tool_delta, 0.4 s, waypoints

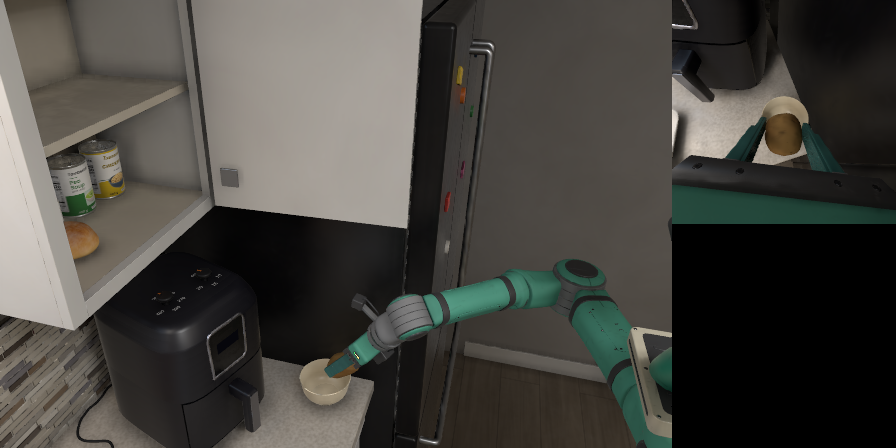R 10 874 957, -47 78 41, 65 0 76, 65. Camera 1019, 0 47 88, 100 0 0

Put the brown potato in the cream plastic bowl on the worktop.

R512503553500500500490
